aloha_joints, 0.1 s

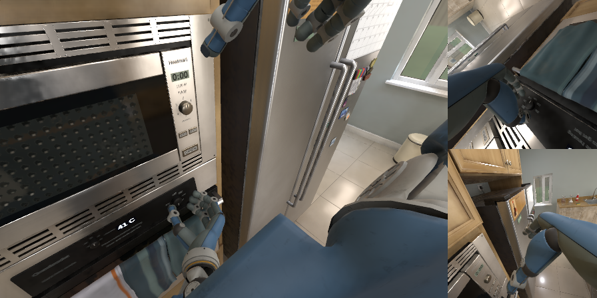R joints 14 142 -120 140 125 109 -11, 309 -330 1627, 65 -9 -75, -3 -100 9, 154, tips 26 -17 196, 37 167 199, 7 168 200, -22 168 194. L joints 33 6 88 114 145 -74 -42, 482 -215 1089, 100 1 0, -1 89 46, 53, tips 27 -35 198, 37 -115 199, 7 -114 200, -22 -115 194. Torso joints 491. Camera 81 -60 1668, 60 -51 -62, -64 -77 0
[0.583, 0.110, 1.531, 1.992, 2.539, -1.288, -0.737, 0.34, 0.027, -0.035, 0.198, 0.037, -0.115, 0.199, 0.007, -0.114, 0.200, -0.022, -0.115, 0.194, 0.238, 2.477, -2.087, 2.450, 2.185, 1.901, -0.201, 1.00, 0.026, -0.017, 0.196, 0.037, 0.167, 0.199, 0.007, 0.168, 0.200, -0.022, 0.168, 0.194, 0.491]

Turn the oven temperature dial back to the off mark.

[0.585, 0.115, 1.531, 1.982, 2.539, -1.273, -0.728, 0.32, 0.026, -0.036, 0.198, 0.037, -0.113, 0.199, 0.007, -0.113, 0.200, -0.022, -0.115, 0.194, 0.238, 2.477, -2.087, 2.450, 2.185, 1.901, -0.201, 1.00, 0.026, -0.017, 0.196, 0.037, 0.167, 0.199, 0.007, 0.168, 0.200, -0.022, 0.168, 0.194, 0.491]
